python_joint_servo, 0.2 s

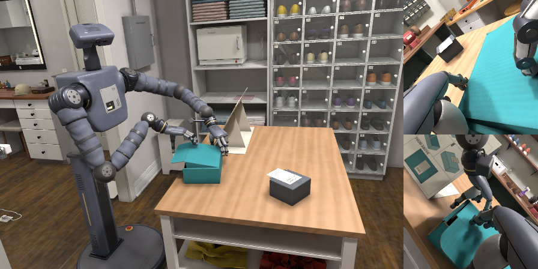R joints 23 6 -58 119 -8 -82 33, 436 85 943, 27 7 -96, 84 48 27, 96, tips 15 -12 123, 21 97 127, 4 106 125, -13 107 122, -28 104 102. L joints 56 49 -75 95 65 -33 7, 586 157 896, 12 -15 -98, -75 63 -19, 96, tips 15 12 123, 23 -106 124, 6 -106 125, -10 -40 66, -22 -39 60. Torso joints 748. Base. Camera 1027 -1155 1523, -35 87 -36, 94 34 -7
right.servo_j([0.404, 0.110, -1.019, 2.075, -0.134, -1.438, 0.568])
right.gripper.move(0.096)
right.move_thumb(0.015, -0.012, 0.123)
right.move_index(0.021, 0.097, 0.127)
right.move_middle(0.004, 0.106, 0.125)
right.move_ring(-0.013, 0.107, 0.122)
right.move_little(-0.028, 0.104, 0.102)
left.servo_j([0.985, 0.863, -1.316, 1.654, 1.131, -0.567, 0.118])
left.gripper.move(0.096)
left.move_thumb(0.015, 0.012, 0.123)
left.move_index(0.023, -0.106, 0.124)
left.move_middle(0.006, -0.106, 0.125)
left.move_ring(-0.010, -0.040, 0.066)
left.move_little(-0.022, -0.039, 0.060)
torso.move(0.748)
base.move(0.000, 0.000, 0.000)

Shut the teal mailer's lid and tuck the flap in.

right.servo_j([0.400, 0.111, -1.026, 2.064, -0.161, -1.419, 0.577])
right.move_thumb(0.015, -0.013, 0.122)
right.move_index(0.021, 0.094, 0.127)
right.move_little(-0.028, 0.105, 0.103)
left.move_thumb(0.014, 0.012, 0.123)
left.move_little(-0.021, -0.039, 0.060)
base.move(0.000, 0.000, -0.001)
